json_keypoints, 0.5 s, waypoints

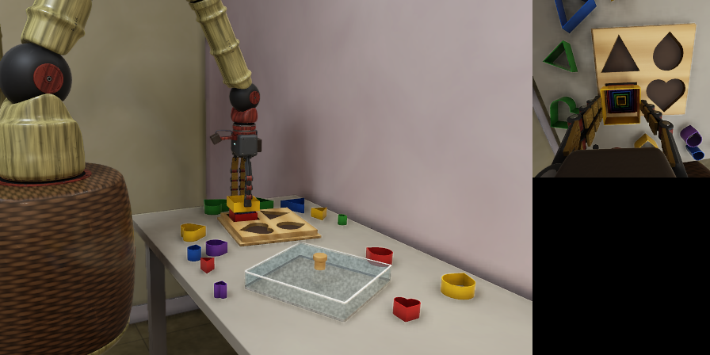R 563 140 82, -1 0 -100, -20 -98 0, 74. Base. Camera -90 -1054 446, 51 83 -22, 86 -52 2
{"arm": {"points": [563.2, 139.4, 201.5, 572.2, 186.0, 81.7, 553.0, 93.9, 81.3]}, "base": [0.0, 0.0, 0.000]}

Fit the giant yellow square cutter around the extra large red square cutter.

{"arm": {"points": [563.5, 139.2, 183.7, 572.3, 184.9, 63.8, 553.5, 94.5, 63.5]}, "base": [-0.1, -0.2, 0.000]}
